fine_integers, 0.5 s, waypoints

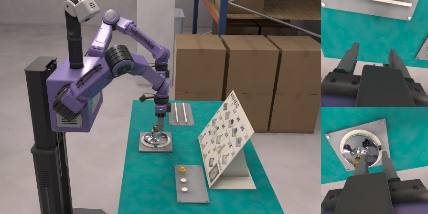R 432 -24 120, 0 0 -100, 0 -100 0, 32. L 417 327 157, 0 0 -100, 0 -100 0, 66. Base. Camera 473 -1591 937, -3 91 -42, 100 4 2
43192,-2409,12033,-31399,-23,-49,3194,41714,32685,15665,31397,13,-6,6625,0,0,0

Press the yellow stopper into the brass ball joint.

52512,-21489,8805,-31430,-17,-19,3194,41741,32641,15670,31399,9,17,6625,-6,0,1
